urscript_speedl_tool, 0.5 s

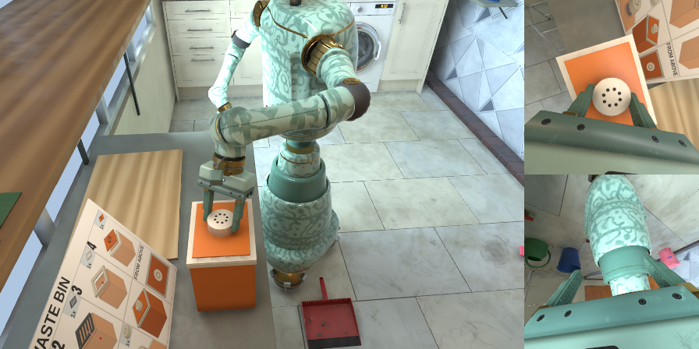R -98 983 1493, 50 77 -40, 63 -1 78, 110. L -86 598 566, -15 94 -31, -90 0 44, 60. Base. Camera 1672, 0 64 77, 100 -1 0

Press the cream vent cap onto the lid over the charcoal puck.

speedl(in_tool([0.000, 0.000, 0.000, 0.00, 0.00, 0.00]), a=5) # right
rq_move(0) # right
speedl(in_tool([-0.005, 0.001, 0.025, 0.00, -0.01, 0.00]), a=5) # left
rq_move(139) # left
set_base([0.000, 0.000, 0.000])
